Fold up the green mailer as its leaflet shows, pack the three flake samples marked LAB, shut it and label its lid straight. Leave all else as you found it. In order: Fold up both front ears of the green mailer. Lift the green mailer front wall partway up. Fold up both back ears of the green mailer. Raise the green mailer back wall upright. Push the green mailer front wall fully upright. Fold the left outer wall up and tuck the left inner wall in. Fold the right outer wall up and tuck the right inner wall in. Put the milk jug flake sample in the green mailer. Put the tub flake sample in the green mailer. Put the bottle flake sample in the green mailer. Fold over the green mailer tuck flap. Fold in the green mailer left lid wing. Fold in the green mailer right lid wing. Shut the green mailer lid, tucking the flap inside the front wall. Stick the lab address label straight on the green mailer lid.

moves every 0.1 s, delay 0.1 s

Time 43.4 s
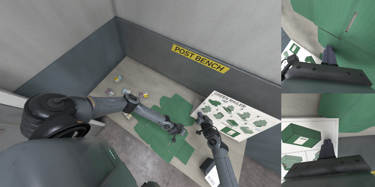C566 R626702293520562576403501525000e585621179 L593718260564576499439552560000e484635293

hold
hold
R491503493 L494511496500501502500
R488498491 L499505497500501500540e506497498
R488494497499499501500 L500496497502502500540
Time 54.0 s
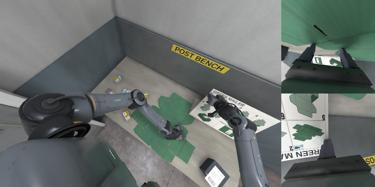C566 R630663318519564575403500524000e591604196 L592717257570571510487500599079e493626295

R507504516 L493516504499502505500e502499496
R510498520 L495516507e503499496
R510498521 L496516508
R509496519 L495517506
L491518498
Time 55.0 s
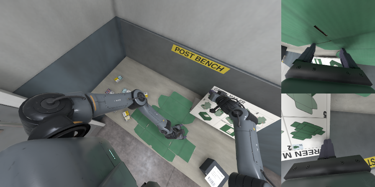C566 R633661324519564574403500524000e588601207 L592717258570571510486499599079e494625295

R486507479 L483520483
R485513477
R483526475 L487519490
R482539473 L489518495
R482547473 L489517496
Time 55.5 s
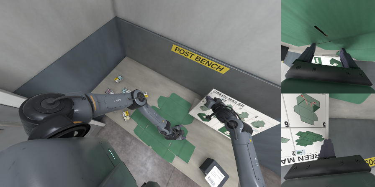C566 R627669314519564575403500524000e591606193 L592717257570571510486500599079e493626295

R483548475
R483548476e492519485
R483547477e492517488
R484547477
R486544479
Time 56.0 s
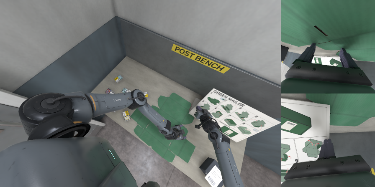C566 R619694301519564575403500524000e587617183 L592717257569572510486500599079e494625296

R490527487
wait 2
R497502498
hold
R497502498
R498502499
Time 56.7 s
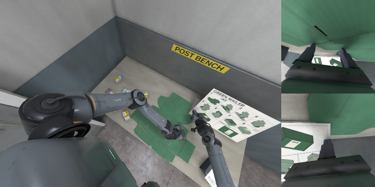C566 R617703297519564575403500524000e584622181 L592717257569572510486500599079e494626296

hold
hold
hold
R502484509 L487519496
R508466519 L486520496
R512457522 L484522496
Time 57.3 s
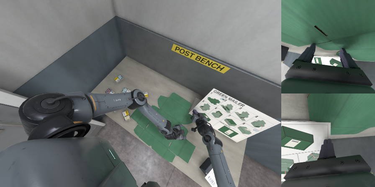C566 R618700299519564575403500524000e585621183 L592717257569571510486500599079e494626296

R512459517e512478511 L483523496
R512458516e512477512 L482524496
R512459516e509479513
R510464517e506481516
R509470517e503482519
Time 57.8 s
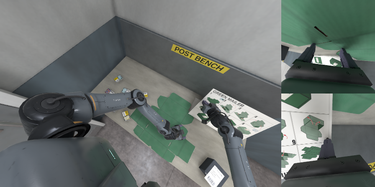C566 R627675311519564575403500524000e590609189 L591717257570570510486500599079e493626296

R509476520
R511482522
R512485523
R513484524
R509487520
